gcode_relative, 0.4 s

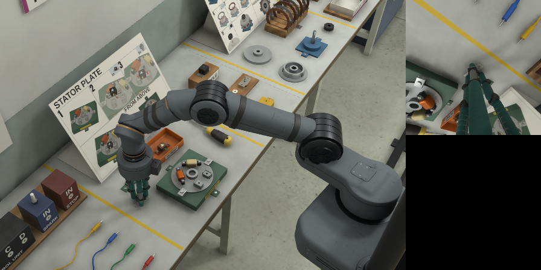R 612 277 21, 0 1 -100, 8 100 1, 27. Base. Camera -126 826 1274, 45 -51 -73, -74 -67 1

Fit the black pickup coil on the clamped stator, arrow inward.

G91 G1 X-0.8 Y-2.0 Z32.4 A0.0 B0.0 C-2.0 S16.3
